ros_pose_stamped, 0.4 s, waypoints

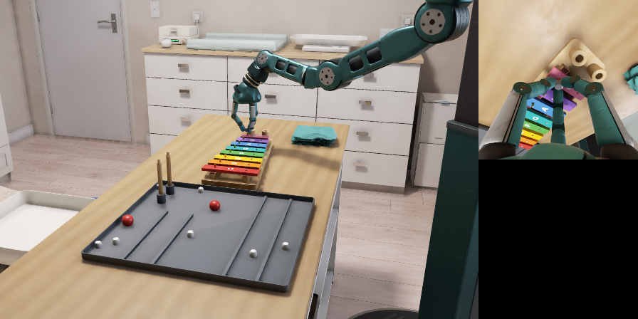R 656 219 863, -1 -1 -100, -59 -81 1, 11, tips 0 -13 153, 13 7 153, -12 7 152. Base. Camera -761 1054 1366, 81 -46 -35, -49 -87 0
pose: {position: {x: 0.6562, y: 0.2195, z: 0.8633}, orientation: {x: 0.951, y: -0.308, z: -0.002, w: 0.004}}
gripper: {position: 0.0110}
thumb: {thumb_x: 0.0000, thumb_y: -0.0134, thumb_z: 0.1532}
index: {index_x: 0.0127, index_y: 0.0073, index_z: 0.1529}
middle: {middle_x: -0.0115, middle_y: 0.0067, middle_z: 0.1521}
base: {forward: 0.0000, left: 0.0000, turn_left: 0.000}

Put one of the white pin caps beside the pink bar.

pose: {position: {x: 0.6558, y: 0.2187, z: 0.8516}, orientation: {x: 0.951, y: -0.310, z: -0.001, w: 0.002}}
gripper: {position: 0.0000}
thumb: {thumb_x: 0.0010, thumb_y: -0.0051, thumb_z: 0.1496}
index: {index_x: 0.0027, index_y: -0.0017, index_z: 0.1469}
middle: {middle_x: -0.0043, middle_y: 0.0025, middle_z: 0.1488}
